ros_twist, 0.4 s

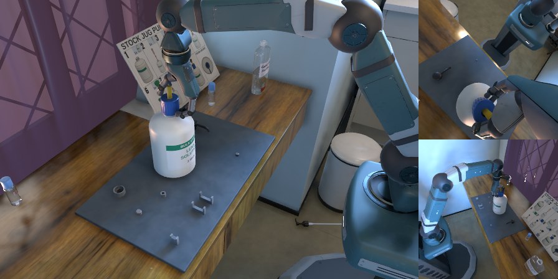R 635 45 234, 60 -3 -80, -79 5 -61, 55, tips 16 13 124, 24 83 125, 6 82 125. Base. Camera 251 712 721, 30 -72 -63, -92 -38 0

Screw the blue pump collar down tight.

twist: {linear: {x: -0.002, y: 0.000, z: 0.002}, angular: {x: 0.00, y: 0.00, z: 0.00}}
gripper: {position: 0.036}
thumb: {thumb_x: 0.004, thumb_y: 0.074, thumb_z: -0.015}
index: {index_x: -0.002, index_y: -0.030, index_z: -0.005}
middle: {middle_x: 0.000, middle_y: -0.027, middle_z: -0.008}
cmd_vel: {linear: {x: 0.000, y: 0.000}, angular: {z: 0.000}}
